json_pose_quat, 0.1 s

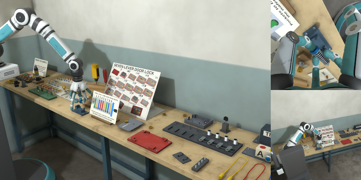R 266 -538 77, 0 0 -100, 16 99 0, 28, tips 0 -15 131, 88 -29 145, 15 20 132, -15 20 132, -88 -29 145. Base. Camera -875 -1740 750, 77 53 -35, 55 -83 -5
{"arm": {"position": [0.266, -0.538, 0.077], "rotation": [0.000, 0.083, 0.997, 0.000], "gripper": 0.028, "thumb": [0.000, -0.015, 0.131], "index": [0.088, -0.029, 0.145], "middle": [0.015, 0.020, 0.132], "ring": [-0.015, 0.020, 0.132], "little": [-0.088, -0.029, 0.145]}, "base": [0.000, 0.000, 0.000]}

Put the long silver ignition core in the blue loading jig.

{"arm": {"position": [0.273, -0.543, 0.071], "rotation": [0.000, 0.083, 0.997, 0.001], "gripper": 0.013, "thumb": [0.000, -0.014, 0.130], "index": [0.089, -0.030, 0.145], "middle": [0.008, 0.018, 0.129], "ring": [-0.008, 0.019, 0.130], "little": [-0.089, -0.030, 0.145]}}
